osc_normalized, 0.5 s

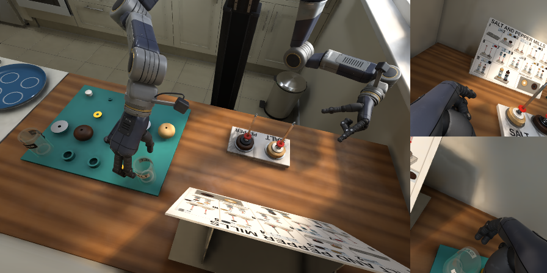R 704 -143 969, 1 5 -100, 96 -26 0, 65, tips 15 7 124, 24 87 125, 6 87 125, -10 40 66, -21 39 60. L 403 391 951, 30 -81 -50, -94 -34 0, 72, tips 15 12 123, 15 -106 124, 6 -44 74, -10 -40 66, -22 -39 59. Base. Camera 928 48 1463, -57 -8 -82, -24 97 7

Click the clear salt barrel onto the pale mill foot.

[0.000, 0.008, -0.005, 0.000, 0.000, 0.000, -0.36, 0.000, 0.000, 0.000, 0.000, 0.000, 0.000, 0.000, 0.000, 0.000, 0.000, 0.000, 0.000, 0.000, 0.000, 0.000, 0.000, 0.000, 0.000, 0.000, 0.000, 0.000, -0.50, 0.000, 0.000, 0.000, 0.000, 0.000, 0.000, 0.000, 0.000, 0.000, 0.000, 0.000, 0.000, 0.000, 0.000, 0.000, 0.000, 0.000, 0.000]
